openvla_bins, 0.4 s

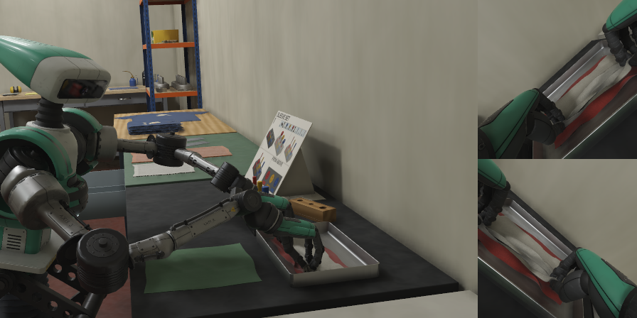R 156 238 1359, 28 93 25, 91 -34 24, 0, tips 16 39 123, 21 52 126, 4 53 125, -13 50 122, -28 52 110. L 120 202 1547, 29 94 19, -96 29 2, 0, tips 15 -36 123, 21 -49 125, 4 -50 126, -13 -50 122, -29 -52 110. Base. Camera 526, -5 -98 -19

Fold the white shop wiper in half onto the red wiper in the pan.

128 128 128 128 128 128 88 127 104 134 129 146 129 128 141 129 128 138 127 129 139 127 128 128 128 128 128 128 84 127 151 134 128 108 130 128 112 129 128 117 127 130 117 127 128 128 128
